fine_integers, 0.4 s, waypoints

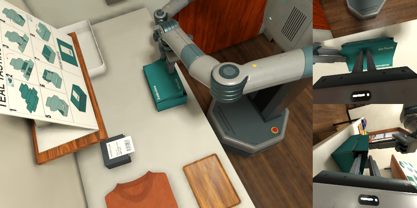R 557 -229 913, 32 94 -12, 32 2 95, 28. L 557 -137 938, 0 0 -100, 7 100 0, 12. Base. Camera 805 488 1887, -11 -45 -89, -93 36 -7
55671,-22913,91271,7233,22296,20712,2806,55749,-13657,93841,-1039,-31354,-28,1221,0,0,0

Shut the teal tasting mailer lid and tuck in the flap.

55319,-28143,91701,7250,22295,20741,2798,55460,-13597,92227,-1032,-31401,-51,1200,-3,9,5
